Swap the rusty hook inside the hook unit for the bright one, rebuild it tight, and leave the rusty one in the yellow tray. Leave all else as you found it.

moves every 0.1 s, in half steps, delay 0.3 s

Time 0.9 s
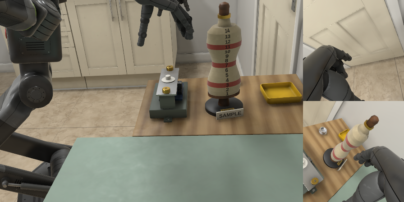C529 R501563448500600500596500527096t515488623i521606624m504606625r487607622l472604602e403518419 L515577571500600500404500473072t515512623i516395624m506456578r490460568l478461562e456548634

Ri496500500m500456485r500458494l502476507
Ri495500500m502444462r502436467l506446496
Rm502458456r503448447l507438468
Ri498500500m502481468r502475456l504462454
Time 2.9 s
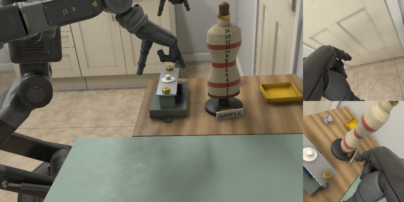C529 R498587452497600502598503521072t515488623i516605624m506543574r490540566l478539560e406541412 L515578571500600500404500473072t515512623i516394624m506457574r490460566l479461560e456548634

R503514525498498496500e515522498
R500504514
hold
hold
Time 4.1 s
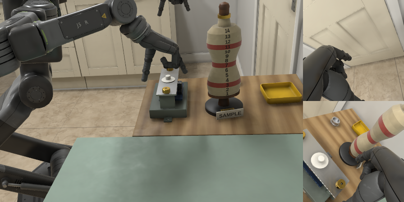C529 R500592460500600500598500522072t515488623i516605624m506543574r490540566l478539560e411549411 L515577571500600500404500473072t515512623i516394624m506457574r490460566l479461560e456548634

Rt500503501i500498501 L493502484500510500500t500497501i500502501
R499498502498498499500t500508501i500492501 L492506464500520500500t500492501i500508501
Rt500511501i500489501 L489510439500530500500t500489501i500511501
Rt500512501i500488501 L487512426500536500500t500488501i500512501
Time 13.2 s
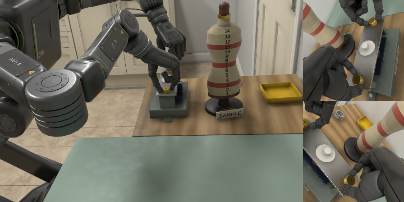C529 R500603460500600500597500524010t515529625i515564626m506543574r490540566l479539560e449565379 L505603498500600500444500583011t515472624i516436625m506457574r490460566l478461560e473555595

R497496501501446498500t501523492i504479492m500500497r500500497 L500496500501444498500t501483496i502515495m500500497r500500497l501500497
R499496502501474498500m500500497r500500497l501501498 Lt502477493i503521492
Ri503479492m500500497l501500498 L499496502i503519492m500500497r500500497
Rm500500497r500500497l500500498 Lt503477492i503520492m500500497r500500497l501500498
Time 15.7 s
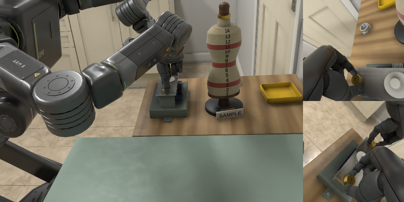C529 R500603460500600500475500597008t515531624i515563625m506545563r490543556l478542551e454568385 L505603498500600500418500443008t514469624i515438625m507455563r490457556l478458551e486546562

Ri500501500 Lt500501500i500499500
R497498501498500499500t499499500i500501500 L497498501500500500500t500502500i500499500e495478492
R497498501498532499500t500498500i500502500 L497498501500532500500t500502500i500499500e496486514
R497498501498572499500t500498500i500502500 L499498502500570500500t500502500i500499500
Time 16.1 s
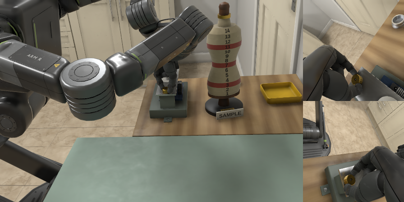C529 R500603460499600501436499577010t516530624i515565626m506545563r490543556l478542551e461567394 L505603498500600500449500414010t513470624i515436626m507455563r490457556l478458551e485537551

R498498499500602500500t500498500e444502427 L499498502499600502500i500499499
R498498499501614498500i500502500 L499498502500614500500
R499498502501612498500 L499498502500612500500t501501500i500499500m500501504r500501502l500501501
R498498503500608500500 L498498503500608500500m500500506r500502506l500500503e474498599
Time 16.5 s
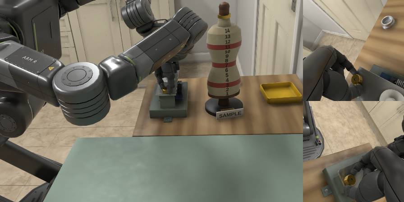C529 R500603459500600499469500595013t515528624i515567625m506545563r490543556l478542551e455567386 L505603498500600500421500438013t513472624i515434625m507455563r490457556l478458551e484534558

R498498503500604500500 L498498503500604500500m500500506r500501504l500501504
R499498502500604500500 L498498503498604499500m500500507r501503504l501503504
R499498502501602498500 L499498502498602499500r501502504l501502505e464514584
R499498502501598498500 L499498502499598502500m500501504
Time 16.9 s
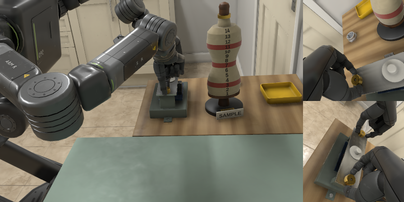C529 R500603459500600499539501592014t515527624i516568625m506545563r490543556l478542551e446565376 L505603498500600501400500505014t514473624i515433625m507456568r490459560l478459554e479533576

R499498502500596500500i499500500 L499496502499594502500m500500502r500500502
R500498500500592500500 L499498502499588502500r499500502l500500502
R500498500500584500500 L502498501498582499500
R500498500500580500500 L502498501498578499500
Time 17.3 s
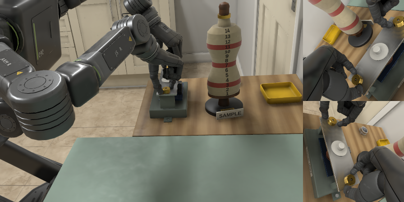C529 R499603460500600500586500551014t515527624i515568625m506545563r490543556l478542551e446563376 L504603498500600501424499564013t514473624i515433625m507457574r491461564l479461558e473535590

R499498502500580500500m500500501r500500501l500500501 L500498500498580499500r500499501
R499498502500582500500i501499500 L498496499498582499500e514572497
R497498501498582499500t499502500i500498500m500498511r500498509l501498508e553498566 L498498499500584500500i500502500e519590488
R497498501498566499500t500505500i501495500r500498509l501497508e542486554 L497498501500568500500t501496501i500505500
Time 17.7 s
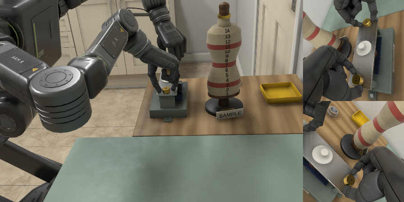C529 R500603460500600500600500500014t515527624i515568625m506545563r490543556l478542551e454565383 L505603498500600500466500594014t514473624i515433625m507456574r490460565l478461560e472539593

R497498501498542499500i500495500r500498508l501498507 L497500501500544500500i500505500
R498496499500514500500t500502500i500495500e510478514 L496496500498516499500i500505500
R498498499499492502500i500498499 L497498498500494500500t500498499i500503499
R498498499499464502500t501507498i501493498m500500499r500500499l500500499e481478467 L498498499500462500500t500493498i501507498m500500499r500500499l501500499
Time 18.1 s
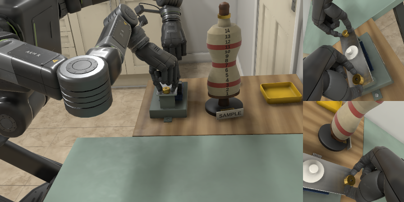C529 R500603460501600500591499458009t515529625i515564626m506543573r490540565l479539559e461563393 L505603498500600500509500600010t515471625i515436626m507456574r490460566l478461560e475551591

R498498499502436501500t502513496i502488496m500500497r500500497l501500497 L498498499502434501500t501487496i502512496m500500497r500500497l501500497e485462521
R498498499502418501500t501515496i502486496 L497498501501418498500t502484495i502514495
R498498499501414498500t501515496m500500497r500500497l501501497 L497498501501416498500m500500497r500500497
R498498499501416498500t500514496m500500497r500500497l501500497 L498496499500418500500m500500497r500500497l501499497e496482502
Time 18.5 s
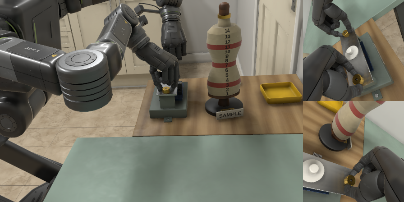C529 R500603460500600499597500475008t515530624i515563625m507543573r490540565l479539559e458560389 L505603498500600500490500600009t514470624i515437625m507456573r490460565l479461559e474548593

R497498501500414500500m500500497r500500497 L498496499499414502500i502514496m500500497
R498498499502408501500m500500497r500500497l500500498 L498496499498406499500t503486496m500500497r500500497
R498498499502404501500 L498498499498402499500m500500497r500499497l500500498
R498498499503400499500m500500497r500500497l500501498 L498498499500398500500
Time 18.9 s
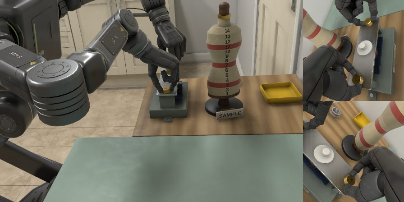C529 R500603460500600499595500530007t516531624i515563625m507544569r491540561l480539555e449560378 L505603498499600501440499580008t514469624i515438625m507456569r490460561l479460555e472544594

R498498499501400498500 L498498499500398500500t504486496m500500497r500499497l500500498
R498498499500398500500 L498496499503396499500e542490406
R498498499500396500500i502486495m500501498r499501499l500501499 L498498499503396499500m500500497r500499498l500499498
R500498500500392500500 L499498497502392501500e535496395
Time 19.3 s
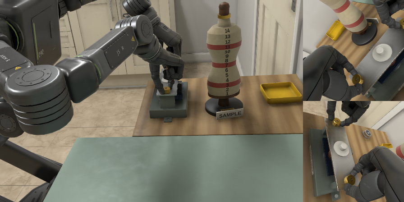C529 R500603460500600500560500580007t516531624i515563625m507544566r491540558l479540553e444561374 L505603499500600499404500529008t514470624i515438625m507456566r490459558l479460553e478543585

R498498499502388501500 L498498496500388500500e525478391
R499498502500384500500t499513496m500501499r500501499l500501499 L497498498502384501500m499499499r499498499l500499499e512442385
R497498501500384500500t499512496 L498496499502384501500i502513496r499499500e501432388
R497496501500404500500t499506498i501493498 L498496499502404501500t502493498i501506498m500499500e498456416
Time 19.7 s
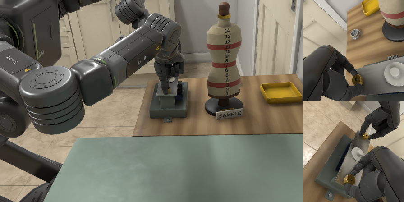C529 R500603460500600500496500600007t516531624i515563625m507545564r490541557l479541552e451563381 L505603498500600499408500462008t513470624i515438625m507456563r490458556l478459551e484542567

R497496501500438500500t501500500i500501500m500499501r500499501l500499501 L498496499500438500500t501500500i500499500m501501501r501501500l500501501
R499498502500470500500t501499500i500501500 L498498499500468500500t501501500r501501500
Rt501499500i500502500 Lt501502500i500499500
R497498501498496499500t500498500i500502500 L496498500t501502500i500499500
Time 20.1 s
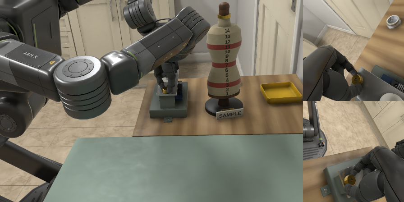C529 R500603460500600501438499579009t515530624i515564625m507545563r490541557l478541551e461564393 L505603498501600500447500416009t512470624i515437626m507455563r490458556l478459551e484533551

Lt500503500i500498500
Lt500502500
Rt499498500m500499504r500500503l501499502 Lt500501500i500498499
Rm500500506l501499504 Li500499500
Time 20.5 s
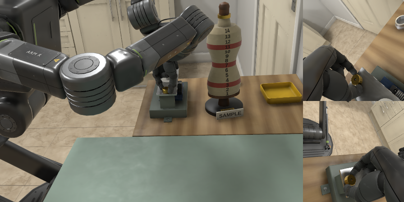C529 R500603459500600500434500575012t516528624i515567625m507544564r490540558l478541552e461564394 L505603498501600500451500413013t513473624i515434626m507456564r491458556l478459552e484533550

Rm499499506r500499504l500499503 L499500502i500499500m500500501r500500501
Rm499500505r500501504 Lt501500500m499501505r500501504l501502502
Rm500499503r500501504l500500502 Lm499500506l501501505
Rm500500502r500501503 Lm499500506r499501507
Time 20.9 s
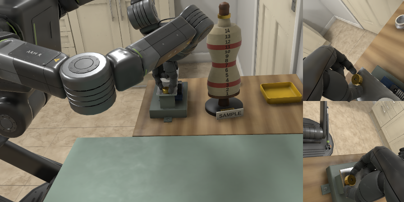C529 R500603460500600500434500575013t515527624i515567625m507544569r490540561l479539555e462564394 L505603498500600500451500413015t513474624i515433626m507456564r491458556l478459552e484533550

Rm500500502r500500502 Lt501500500m500500505l500500503
Rr500500502l500500502 Lm500500505r500500504l500500502
R499496502500502500500m500501502 L497498501500502500500m500500502r500500502l500500502
R499496502500510500500 L497498501500508500500m500499502r500500502
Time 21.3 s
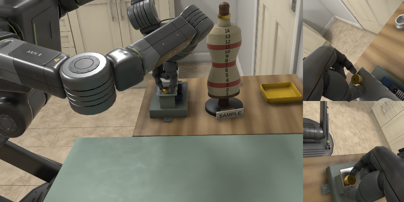C529 R500603460500600500434500576013t515527624i515567625m506543573r490540565l478539557e462564394 L505603498500600500451500413014t514474624i515432626m506457571r490460563l479461556e484533550

R497498501500524500500l501500501 L497498501500524500500l500500502
R497500501500558500500 L499498502500558500500
R498500499500590500500 L498498503500590500500l501500501e490482557
R498498499500610500500 L498496503500610500500
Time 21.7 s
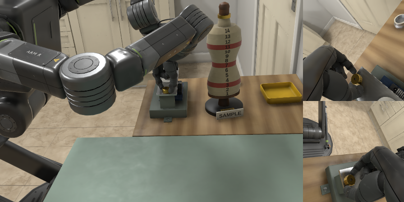C529 R500603460500600500439500579014t515527624i515567625m506544574r490541566l478539559e461564393 L505603498500600500446500416015t515474624i515432626m507456574r490460566l478461559e484533551

R497496501500614500500e439488432 L496496502500614500500e481486592
R496496502500612500500 L497496501500612500500
R498498503500608500500 L499498502500608500500e473506596
R498500503500604500500 L499500502500604500500
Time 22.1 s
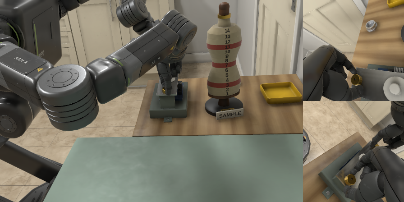C529 R500603459500600500498500600014t515527624i515567625m506544574r490541566l479539559e451564380 L505603498500600500407500464015t515474624i515432626m507456574r490460566l479461559e482530564

R499498502501602498500 L499500502498600499500e466512592
R499498502501598498500e498500499 L499498502497596501500
R500498500501594498500e505506503 L499496502499594502500e469498558
R499498502500590500500 L499498502499588502500
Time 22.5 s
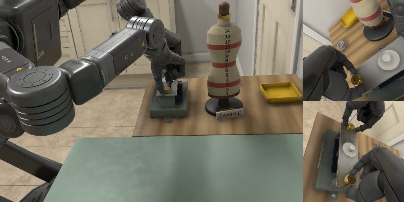C529 R499603460500600499561501579013t515527624i515567625m506544574r490541566l479539559e445560374 L504603498500600501405500532015t515474624i515432626m507456574r490460566l479461559e477532582

R500496500500584500500 L502498501498582499500
R499498502500578500500 L501500503498576499500e493510519
R500498500500574500500e547502546 L502498501498574499500
R499498502500576500500 L500496500500576500500e511564509
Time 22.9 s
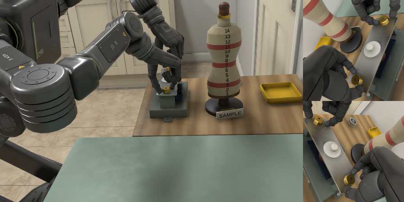C529 R499603460500600500595500532014t515527624i515567625m506544574r490541566l479539559e448561377 L504603498500600501438499579015t515474624i515432626m507456574r490460566l479461559e472532591

R499496502500582500500 L498496499500580500500e518602504
R499498502500580500500t500503500i500497500e552492565 L496498502500580500500t500497500i500504500e522612495
R499498502497560501500t500505500i500495500e539484550 L496500502498562499500t500496500i500505500
R498498499497534501500e523478531 L497498501498538499500t500496500i500506500
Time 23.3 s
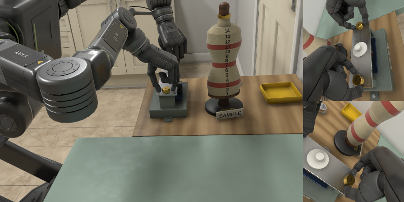C529 R500603460500600501598500483014t515527624i515567625m506544574r490541566l479539559e457561386 L505603498500600501482499598015t515474624i515432626m507456574r490460566l479461559e473542593

R498496499500508500500t500501500i500495500 L497496498500508500500t500496500
R497498498500486500500t500504499i500497499r500500499e492480486 L497498498500484500500t500499500i500503499
R498500499500456500500t501510497i501492497m500500497r500500497l500500498 L498498499501456498500t501494498i501508497m500500499r500500499l500500499
R497498501500432500500t501515495i502487495 L498498499501432498500t502488497i502513496m500500497r500500497l500500497e485456517
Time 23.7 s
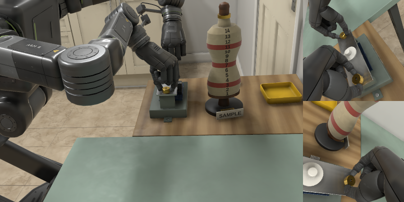C529 R500603460501600500590499456010t515529625i515564626m506544574r490541566l479539559e462558393 L505603498500600499511501599010t515471624i515436626m507456574r490460566l479461559e475551591

R498498499502418501500t501514496m500500497r500500497l501500497e447510434 L497498501500418500500t502486496i502514496
R497498498500416500500t501514496i502487496m500500497r500500497 L497496501500416500500m500500497r500500497
R498498499500416500500m500500497l501500498 L497498501500418500500t502486496i502514495m500500497r500500497l501499498e500498500
R497498501500412500500m500500497r500500497l500500498 L498498499500412500500m500500497l501499498e511540493
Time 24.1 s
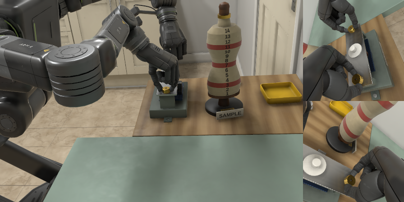C529 R500603460500600500600500492007t516531624i515563625m506544572r490540564l479539557e455556385 L505603498500600500474500596008t514470624i515438625m507456572r490460564l479461557e472544594

R497498501502404501500i502486496m500500497l500500498 L498498499500404500500m500500497r500500497l501499498
R498498499502400501500m500500497r500500497l500500498 L498496499500398500500t503487496m500500497r500500497l500500498
R498498499503400499500 L498496499500398500500
R498498499503402499500t500512496m500500497r499501497l500501498 L498498499500400500500i502514496m500500497r500499497l500500498
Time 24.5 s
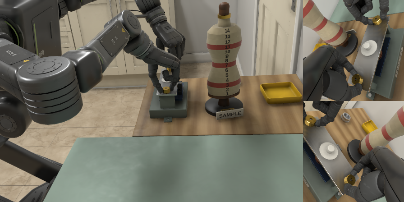C529 R500603460500600499588501547007t516531624i515563625m507544568r491540560l479539554e447557376 L505603498500600500426500568008t514470624i515438625m507456568r490460561l479460555e474547593

R498498499502402501500 L498498499500402500500e538490413
R498498499500400500500 L498498499501400498500m500500497l500499498e536484400
R497498501500396500500m500501498r500501499l500501499 L498498499503396499500e532484395
R497498501500390500500 L497498498502390501500t504486496m500499498r499499499e524460390
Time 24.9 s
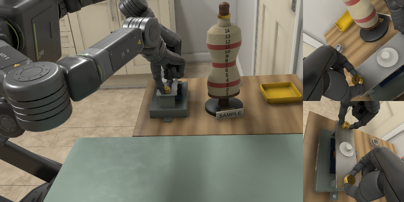C529 R500603460500600500543500590007t516531624i515563625m507544565r490541557l479540552e445559375 L505603498500600499400500510008t514470624i515438625m507456565r490459558l479460552e480547580

R497498501500386500500 L497498498501386503500e510428386
R497498501500386500500t499511497i502487496r500501499 L496496500502384501500t504487497i502512496r500499499e497414387
R497496501500408500500t500505499i501494499 L496496500502406501500t502494499i501506499e494444414
R497498501500442500500t501500500i500501500r500499500 L497496498502440501500t500501500i500499500m500501501r500501500
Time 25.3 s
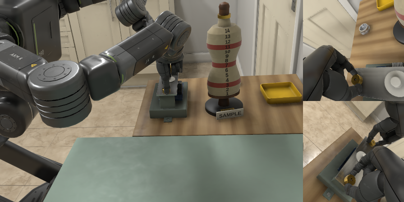C529 R500603460500600500475500597008t516531624i515563625m507545563r490542557l478541551e454562384 L505603498500600499417500444009t513470624i515438625m507455563r490458557l478459551e485539561

R498498499500478500500t501499500r500499501 L498498499502478501500r500501501
R498496499500504500500t500499500i500502500 L498496499500504500500t500502500i500499500
R497498501498542499500t500498500i500502500 L496498500499542502500t501502500i500499500
R497498501498578499500 L496498500499578502500t500502500i500498500
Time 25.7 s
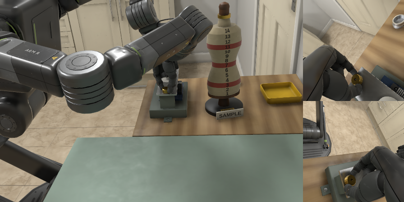C529 R500603460499600500436499577010t516530624i515565626m507545563r490541557l478541551e461562393 L505603498500600500449500414011t513471624i515436626m507456563r490459557l478459551e484532550

R499498502498606499500t500499500e441496428 L496498502502604501500i500499499e488482573
R499498502501614498500i500501500m500499502r500500501l500499501 L496498502500614500500
R499498502501612498500 L498498503500610500500e479490595
R497498501501606498500e452476452 L499500502500606500500t501500500i500499500m500501504r500500502l500500502
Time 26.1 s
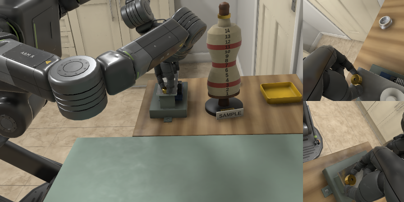C529 R500603459500600499473501596013t516528624i515567626m507545563r490541557l478541551e455562384 L505603498500600500419500442014t513473624i515434626m507456564r490459557l478459551e483530558

R499498502500602500500m500500502r500500502l500500502 L499498502500602500500m500501505l500500503
R499498502500598500500 L499496502498598499500m500500506l500501503e469512591
R498498503502596501500e491494492 L498498503498596499500m500500502r500500502l500500503
R499498502501594498500t500499500m500500502r500500501l501500501 L498498503500592500500t501500500m499500502l501502504
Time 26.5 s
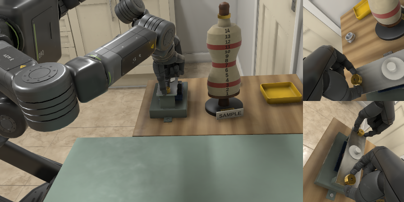C529 R500603459500600499541501591013t516528624i515567626m507544565r490541558l478540552e445558375 L505603498500600501400500508013t514473624i515433625m507457567r490459559l478459553e479529575

R499498502501592498500r500500502l501499502e510506506 L499500502499590502500m499500502r500501506e472498549
R500496500500588500500m500501503r500499503l501499503 L500500500499586502500m499499503l501501503
R499496502500582500500m500500502 L500498500499580502500m500500502
R499498502498576499500m500500502r500500502 L500498500498574499500m500500502r500500502l500500502
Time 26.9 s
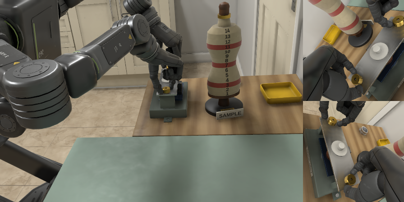C529 R499603460500600500585500552013t515527624i515567626m507544567r490541560l479540555e445557375 L504603498500600501423499563014t515473624i515433625m506457570r490460562l479461557e473531588

R499498502498574499500t500499500m499500502r500500502l500500502e550498548 L500496500498574499500m500500502e506562520
R500498500500578500500m499500502r500500502 L500496500498578499500m500500502e514602518
R499498502500582500500m500500502r500500502l500500502 L499500502500582500500e521616504
R499496502500572500500t500504500i500494500m500499504r500500502 L499498502500574500500t500496500i500504500m500500501
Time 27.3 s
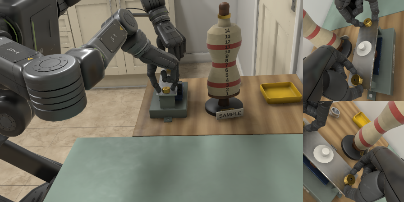C529 R500603460500600500600500503014t515527624i515568626m507544570r490540563l479539557e453558382 L505603498500600500463500593014t515473624i515433625m506457572r490460566l479461559e472534592

R497496501497552501500l500500501e533490546 L497498501498552499500
R497498498499528502500i501494500 L496496500498530499500i500504500
Rt500499500i500498499 Lt500501500i499500500
Rt500505499i501493498r500500499 Lt500496499i500505499r500500499l500500499
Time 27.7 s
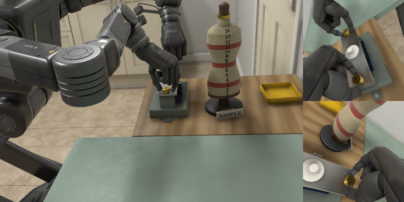C529 R500603460500600500591500459010t515529624i515564626m506543573r490540566l479539559e461558392 L505603498500600500507500600010t515471624i515435625m506457574r490460566l479461560e475550591

R497498501500500500500t501510497i502488496m500500497r500500497l501500497 Lt501490497i501510497m500500497r500500497l500500497
R497498501t501514496i502484495 Lt501486496i502513496l501500497
Rm500500497r500500497 Lm500500497r500500497
Rm500500497r500500497l501500498 Li502512496m500500497r500500497l501499497
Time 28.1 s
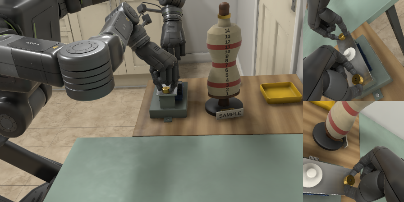C529 R500603460500600500589500454008t515530624i516563626m506543574r490540565l479539559e462557394 L505603498500600499513501599009t515471624i515437625m506457573r490460565l478461559e475550591

Rm500500497l500500498 Lm500500497
Rm500500497r500500497l500500498 Lm500500497r500500497
Rm500500497r500500497l500500498 L498498499t502487497m500500497r500500497l500500498
hold
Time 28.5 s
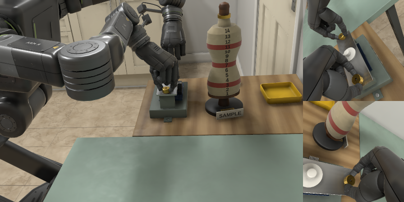C529 R500603460500600500589500454007t515530624i515562625m506544569r491540561l479539555e462557394 L505603498500600499513501599008t515470624i515438625m506457569r491460561l479460555e475550591

Rm500500497r499501497l500501498 Lm500500497r500499498l500500498
hold
Rm500500497l500501498
R497498501500498500500 L498498499503498499500m500499498r499499499l500499499
R497498501500492500500m500501498r500502499l500501499 L498496499500492500500
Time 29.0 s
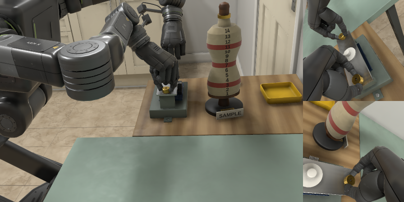C529 R500603460500600500589500454007t515530624i515562625m507544565r490541557l479540552e462557394 L505603498500600499513501599008t515470624i516438625m506456565r491459558l479460552e475550591

R498498499500482500500 L498496499500482500500
R498498499500458500500e476492464 L498498499500456500500t502486496m500499499r500499499l500499499e488474516
R498498499500434500500 L498498499501434498500
R498498499500420500500 L498498499500420500500
R498498499502416501500 L498498499498418499500e489450503
